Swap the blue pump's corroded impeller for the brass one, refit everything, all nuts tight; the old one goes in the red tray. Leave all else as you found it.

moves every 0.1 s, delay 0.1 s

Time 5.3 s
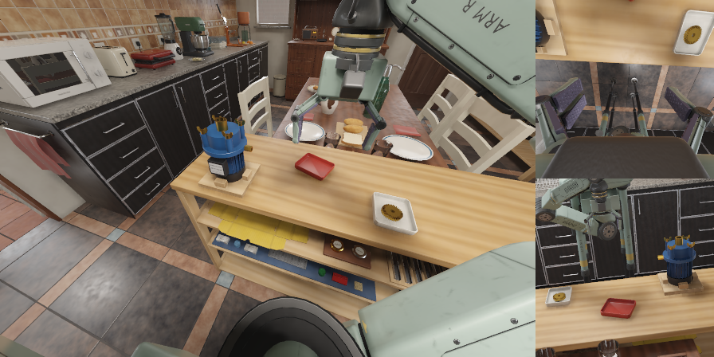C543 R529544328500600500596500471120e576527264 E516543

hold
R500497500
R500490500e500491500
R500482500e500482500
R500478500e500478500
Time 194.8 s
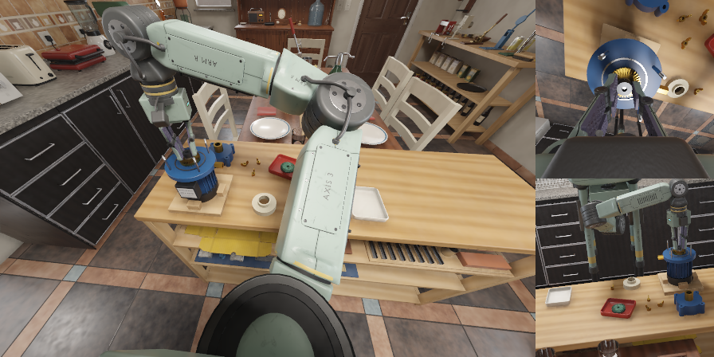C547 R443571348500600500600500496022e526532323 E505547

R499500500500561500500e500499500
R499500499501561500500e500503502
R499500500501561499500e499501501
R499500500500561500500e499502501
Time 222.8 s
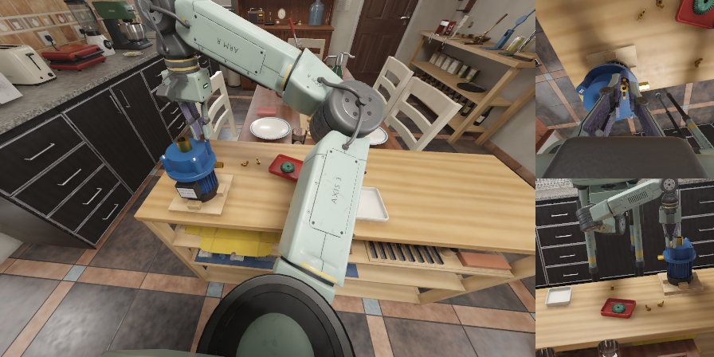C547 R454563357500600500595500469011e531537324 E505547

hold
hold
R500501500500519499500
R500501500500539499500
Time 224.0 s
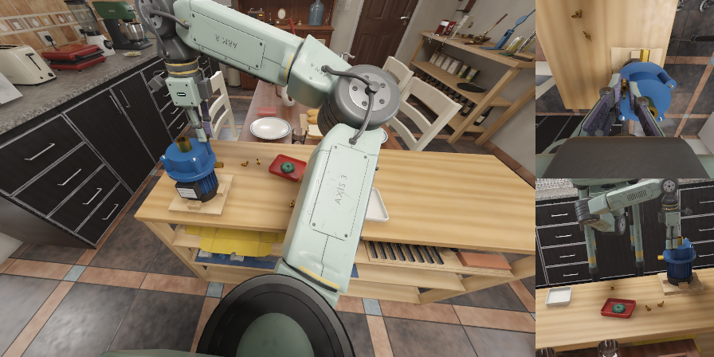C547 R454564356500600500482500402011e532530319 E505547

R500501500500548500500e500502501
R500501500500545500525e500502501
R500501500500529500500
R500501500500512500500
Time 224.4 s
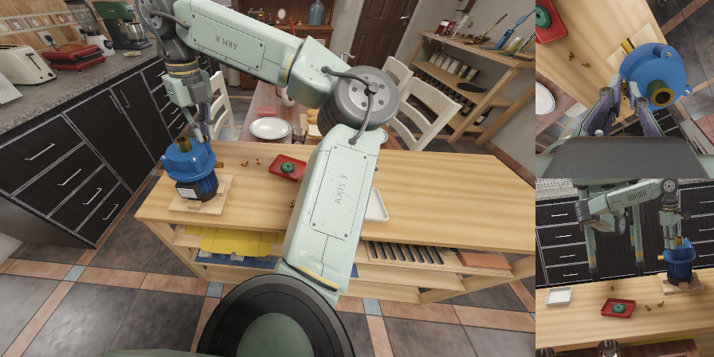C547 R454564356500600500424500435017e532530319 E505547

hold
hold
hold
R500500502
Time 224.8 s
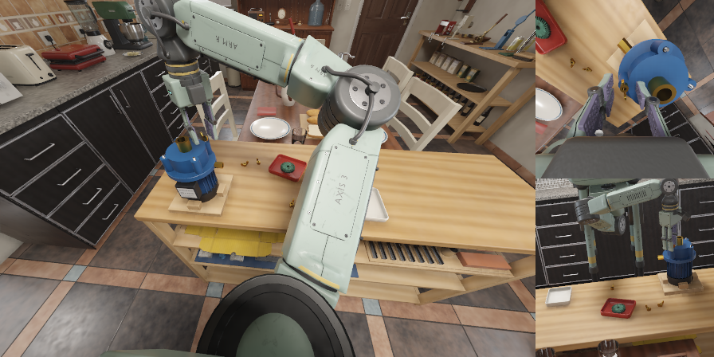C547 R454564356500600500423500437036e532530319 E505547

R498499513
R498498525
R506498526
R515499518
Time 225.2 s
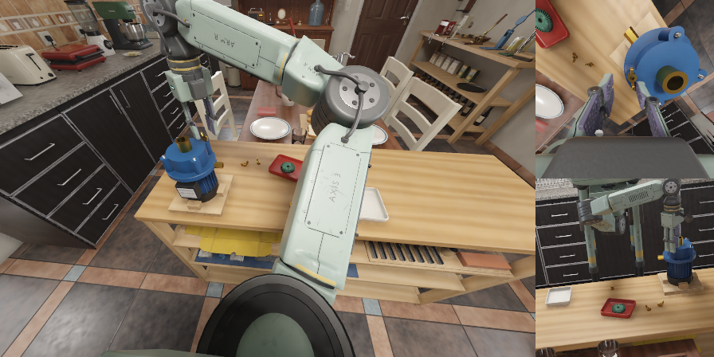C547 R454564364499600499423499436037e529531321 E505547

R521500507
R522500497
R519500488
R515500483
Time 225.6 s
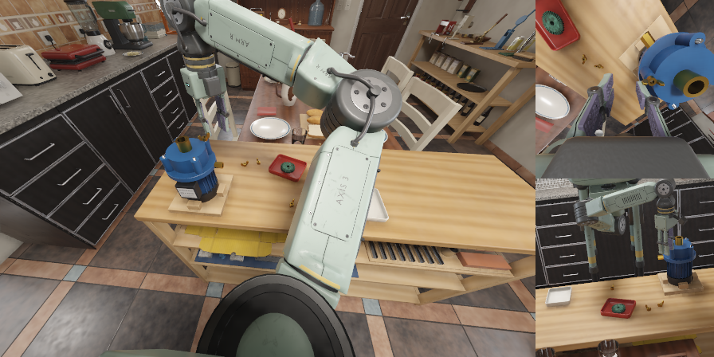C547 R462564364499600500422500437036e535531318 E505547

R506500480
R496500479
R486499481
R481499487
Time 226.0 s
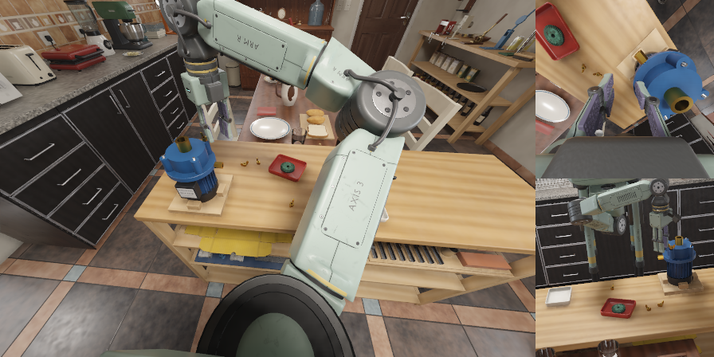C547 R462564356500600500423500437036e538530316 E505547

R479500498
R480500509
R483500517
R487500520500500500500
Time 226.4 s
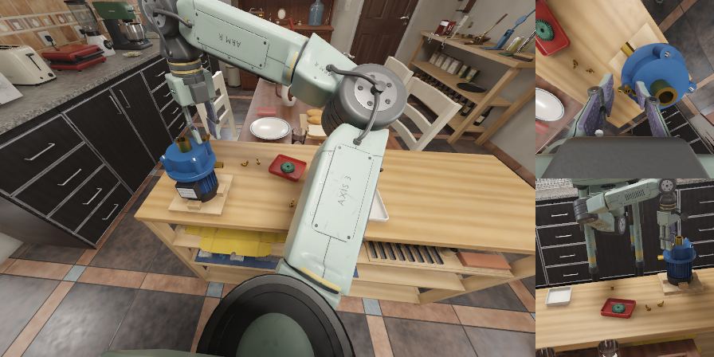C547 R454563358500600500423500437036e531529319 E505547

R499501521
R510501520
R519500514
R523500508
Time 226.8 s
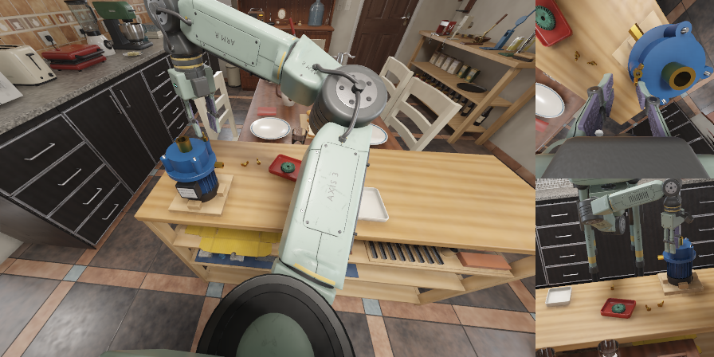C547 R456564366500600499423499437037e529530321 E505547

R522500497
R518500487
R513500481
R507500478
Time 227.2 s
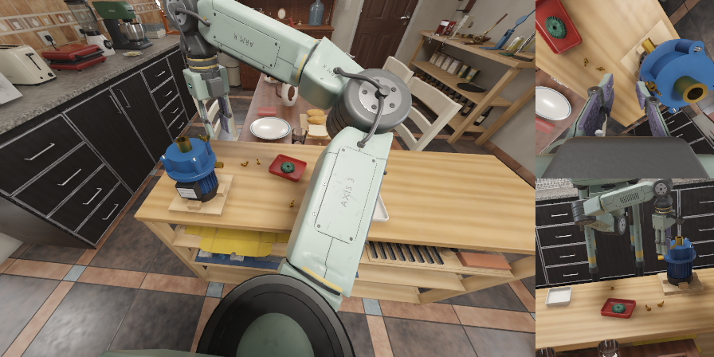C547 R463564363500600500423500437036e535531318 E505547

R495500479
R485499482
R479499491
R478500500
